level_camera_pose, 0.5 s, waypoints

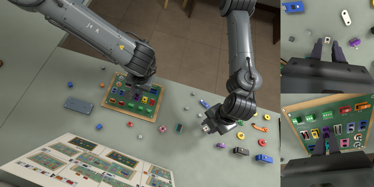R 43 657 332, 0 100 0, -96 0 29, 15. L 325 662 195, 0 100 -1, 48 0 -88, 30. Base. Camera 703, 7 89 45, 100 -8 0
R511664333500600500404500529015 L581666299500600499548500412030 B500500500

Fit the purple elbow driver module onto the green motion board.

R511667333500600500404500529000
